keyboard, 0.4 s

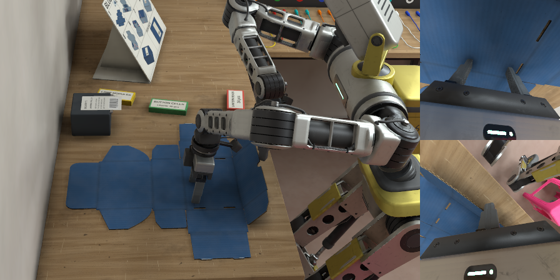R 198 1028 1436, 2 100 -1, 88 -2 -47, 0. L 19 1077 1346, -14 99 -1, 10 0 -100, 75. Base. Camera 1093, 3 57 82, 100 -5 0

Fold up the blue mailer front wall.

R> a33 r13 s1 k11 e11 l2
